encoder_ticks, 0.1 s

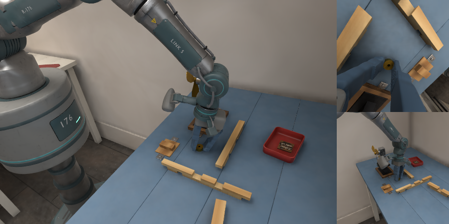R joints -1 67 75 -1 52 -94, 626 11 817, -24 -2 -97, -96 -10 24, 22. Torso joints 278. Base. Camera 733 -509 1340, -28 77 -58, 96 25 -12
2033,2805,2901,2038,2643,979,22,278,0,0,2048

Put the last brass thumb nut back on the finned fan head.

2033,2793,2907,2038,2647,979,9,278,0,0,2048
